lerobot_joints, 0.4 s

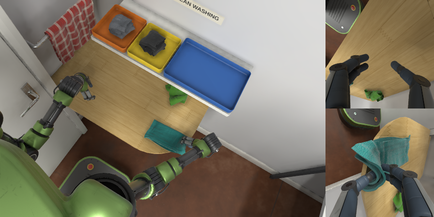R joints 28 17 71 2 -90 -120, 512 -356 45, -2 67 -75, -2 74 67, 3, tips 0 -10 144, 12 11 145, -12 10 145. L joints -2 -12 121 -19 -70 -133, 468 217 133, 17 -17 -97, 77 64 2, 50, tips 0 34 145, 12 -33 147, -12 -33 147. Torso joints 708. Base. Camera 135 -270 1284, 37 9 -93, 49 -86 11
{"right_j1.pos": 28.0, "right_j2.pos": 17.5, "right_j3.pos": 71.4, "right_j4.pos": 1.6, "right_j5.pos": -89.6, "right_j6.pos": -119.8, "right_grip.pos": 3, "right_thumb_x.pos": 0.0, "right_thumb_y.pos": -10.0, "right_thumb_z.pos": 144.0, "right_index_x.pos": 11.5, "right_index_y.pos": 10.6, "right_index_z.pos": 145.5, "right_middle_x.pos": -11.5, "right_middle_y.pos": 10.4, "right_middle_z.pos": 145.4, "left_j1.pos": -2.0, "left_j2.pos": -12.1, "left_j3.pos": 120.7, "left_j4.pos": -18.8, "left_j5.pos": -69.5, "left_j6.pos": -133.1, "left_grip.pos": 39, "left_thumb_x.pos": 0.0, "left_thumb_y.pos": 33.9, "left_thumb_z.pos": 145.4, "left_index_x.pos": 11.5, "left_index_y.pos": -32.5, "left_index_z.pos": 146.6, "left_middle_x.pos": -11.5, "left_middle_y.pos": -33.2, "left_middle_z.pos": 146.6, "t1.pos": 708.2, "forward.pos": 0.0, "left.pos": 0.0, "turn_left.pos": 0.0}

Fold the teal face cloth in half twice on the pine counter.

{"right_j1.pos": 20.8, "right_j2.pos": 11.5, "right_j3.pos": 88.1, "right_j4.pos": -7.6, "right_j5.pos": -94.7, "right_j6.pos": -114.0, "right_grip.pos": 0, "right_thumb_x.pos": 0.0, "right_thumb_y.pos": -1.6, "right_thumb_z.pos": 140.7, "right_index_x.pos": 11.5, "right_index_y.pos": 3.7, "right_index_z.pos": 143.1, "right_middle_x.pos": -11.5, "right_middle_y.pos": 3.3, "right_middle_z.pos": 143.0, "left_j1.pos": -2.0, "left_j2.pos": -12.1, "left_j3.pos": 120.7, "left_j4.pos": -18.8, "left_j5.pos": -69.5, "left_j6.pos": -133.1, "left_grip.pos": 39, "left_thumb_x.pos": 0.0, "left_thumb_y.pos": 34.1, "left_thumb_z.pos": 145.4, "left_index_x.pos": 11.5, "left_index_y.pos": -32.7, "left_index_z.pos": 146.8, "left_middle_x.pos": -11.5, "left_middle_y.pos": -32.6, "left_middle_z.pos": 147.0, "t1.pos": 708.2, "forward.pos": 0.0, "left.pos": 0.0, "turn_left.pos": 0.0}
